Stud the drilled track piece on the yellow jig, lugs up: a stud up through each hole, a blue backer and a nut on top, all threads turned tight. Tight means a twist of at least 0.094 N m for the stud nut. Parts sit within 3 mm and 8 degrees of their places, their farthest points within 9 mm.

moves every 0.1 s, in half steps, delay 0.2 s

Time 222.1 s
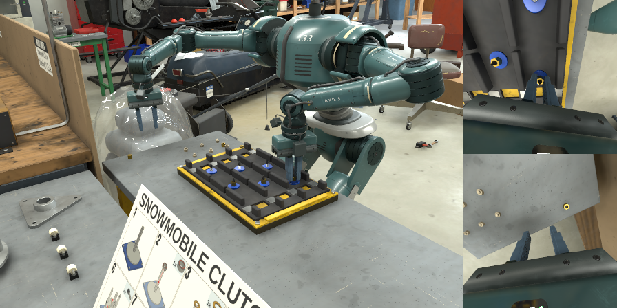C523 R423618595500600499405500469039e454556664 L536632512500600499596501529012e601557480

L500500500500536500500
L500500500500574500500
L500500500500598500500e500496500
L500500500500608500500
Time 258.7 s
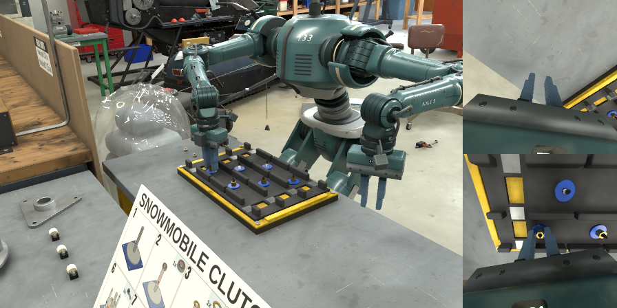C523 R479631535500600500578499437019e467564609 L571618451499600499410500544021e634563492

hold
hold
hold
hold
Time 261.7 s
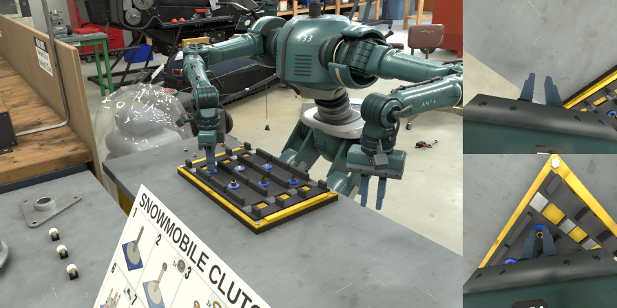C523 R479631535500600500509500600012e467564609 L571618451499600499410500544021e634563492

R500500500500588500510
R500500500500554500507
R500500500500514500500
R500500500500466500500
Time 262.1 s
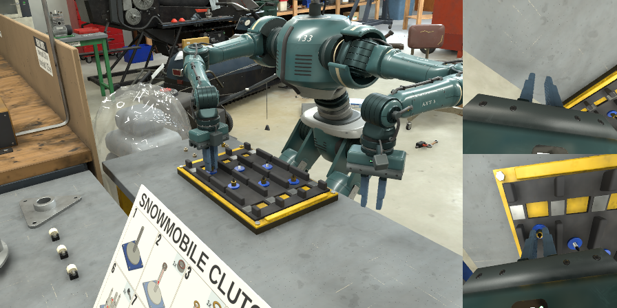C523 R479631535500600500581500559015e467564609 L571618451499600499410500544021e634563492

R501500502500430500500e499496503
R501502502500404500500
R500500500500392500500
R500502500500386500500e499500503
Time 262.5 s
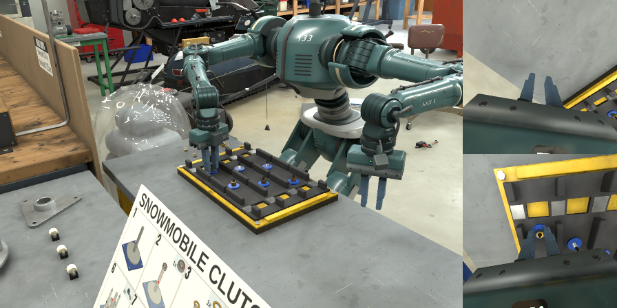C523 R479631535500600500576500565019e467564609 L571618451499600499410500544021e634562492

R500500500500384500500
R500500500500384500500
R499500498500386500500e501498497
R500500500500386500500
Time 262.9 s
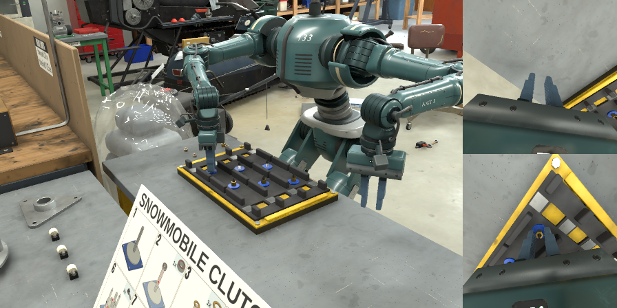C523 R479631535500600499508501600019e467564609 L571619451500600499410500544021e634562492

R500498500500386500500
R500498500500384500500e501498497
R498502501500384500500
R500500500498386501500
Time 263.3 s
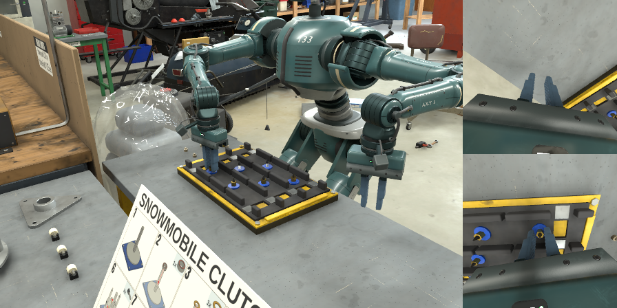C523 R479631535500600500432501573019e467564609 L571618451499600499410500544021e635564492

R500500500498386501500e499498503
R500500500501386502500
R500500500501384502500
R500502500500384500500
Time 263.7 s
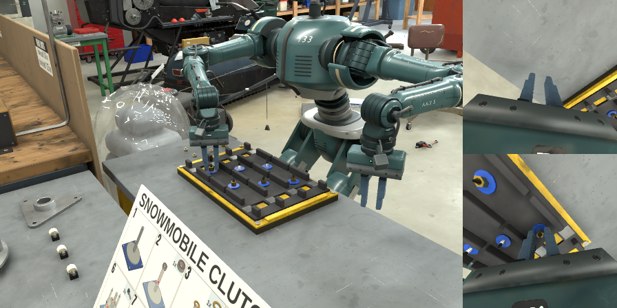C523 R479631535500600499401500488019e467564609 L571618451499600499410500544021e634563492

R500500500500386500500e499498503
R500500500500386500500
R500498500500384500500
R500500500500384500500e499498503
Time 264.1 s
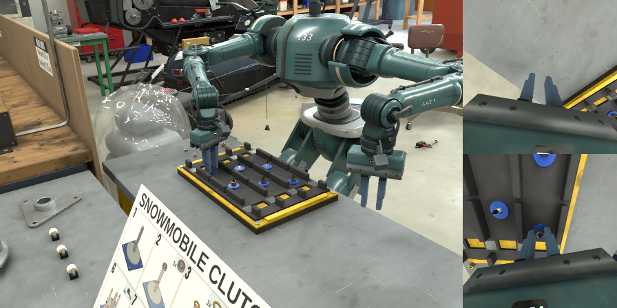C523 R478631535500600499442500418019e467565609 L571618451500600499410500544021e634562492

R500500500500386500500
R500500500501386502500
R500500500500386500500
R500500500500396500500e499496503
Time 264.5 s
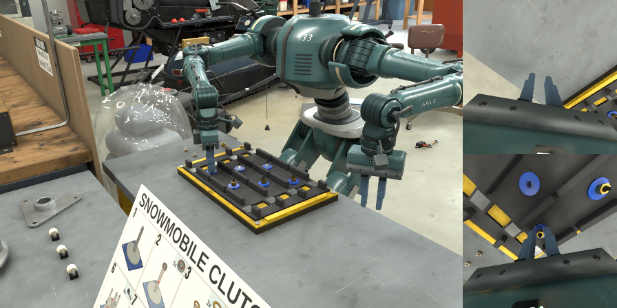C523 R478631535500600499512499401019e467564609 L571618451499600499410500544021e634562492

R500500500498412501500
R502500499498446501500
R500500500
hold
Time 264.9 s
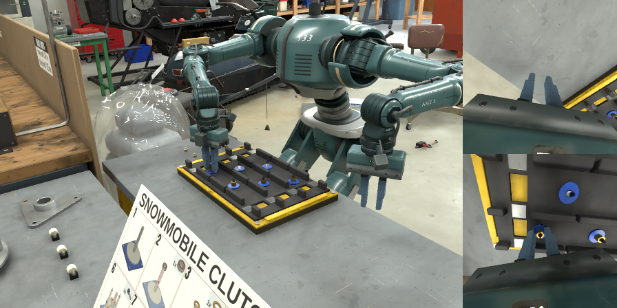C523 R478631535500600500578500438019e467564609 L571618451499600499410500544021e634563492

R498500501500500500487
R500500500
hold
hold
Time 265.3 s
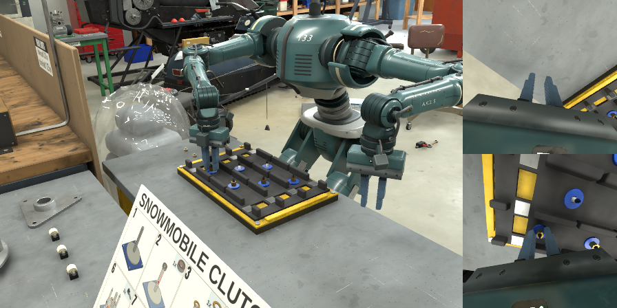C523 R479631535500600499587500451018e467565609 L571618451499600499410500544021e634563492

hold
hold
R500500500500526500500
R500500500502556499500
R500500500502584499500e502496499
